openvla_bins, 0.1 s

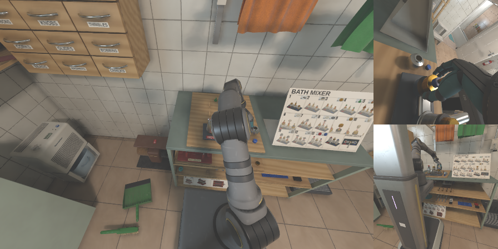R 289 3 710, -1 63 78, 76 51 -40, 48, tips 13 9 105, 18 69 105, 3 69 105. Base. Camera 1405, 0 -63 -77

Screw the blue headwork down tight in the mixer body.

128 128 128 128 102 97 150 128 130 128 127 128 128 128 128 128 128 128 128
